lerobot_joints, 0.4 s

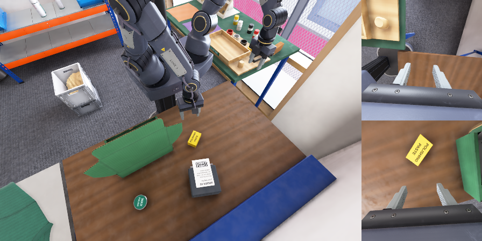R joints -21 34 -7 127 -41 29 75, 354 -134 113, 4 -4 -100, -38 -92 2, 68. L joints 19 12 11 119 -29 50 -87, 366 291 203, 0 0 -100, 99 -13 0, 50. Torso joints 573. Base. Camera 686 -413 784, -43 29 -86, 61 79 -4
{"right_j1.pos": -20.6, "right_j2.pos": 34.4, "right_j3.pos": -6.5, "right_j4.pos": 126.6, "right_j5.pos": -40.9, "right_j6.pos": 29.1, "right_j7.pos": 74.8, "right_grip.pos": 62, "left_j1.pos": 19.3, "left_j2.pos": 12.3, "left_j3.pos": 11.4, "left_j4.pos": 118.5, "left_j5.pos": -29.3, "left_j6.pos": 50.3, "left_j7.pos": -86.8, "left_grip.pos": 46, "t1.pos": 573.0, "forward.pos": 0.0, "left.pos": 0.0, "turn_left.pos": 0.0}

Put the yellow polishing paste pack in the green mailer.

{"right_j1.pos": -28.3, "right_j2.pos": 42.8, "right_j3.pos": -16.9, "right_j4.pos": 118.1, "right_j5.pos": -38.5, "right_j6.pos": 28.2, "right_j7.pos": 102.4, "right_grip.pos": 62, "left_j1.pos": 19.4, "left_j2.pos": 12.3, "left_j3.pos": 11.4, "left_j4.pos": 118.5, "left_j5.pos": -29.2, "left_j6.pos": 50.2, "left_j7.pos": -86.8, "left_grip.pos": 46, "t1.pos": 573.2, "forward.pos": 0.1, "left.pos": 0.1, "turn_left.pos": 0.0}
